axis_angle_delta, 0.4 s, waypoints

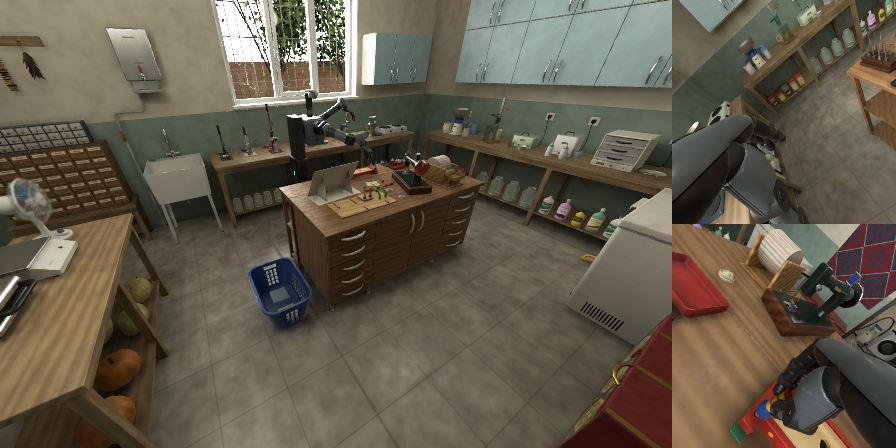R 494 -369 126, -2 -5 -100, 26 -96 4, 5, tips 17 34 123, 24 55 124, 6 57 124, -14 43 56. L 618 174 410, 0 0 -100, -100 0 0, 96, tips 17 13 122, 29 -106 123, 6 -107 125, -18 -107 121. Base. Camera -999 -2328 895, 41 74 -53, 87 -50 -2

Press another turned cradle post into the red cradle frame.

right position: 0.0 0.0 -0.9; gripper: 0.0; thumb: 0.2 2.4 -0.9; index: -0.1 -1.0 -0.4; middle: 0.0 -1.7 -0.9; ring: 0.0 -0.1 0.1
left position: 0.1 -0.1 0.0
base: 0.0 0.0 0.0
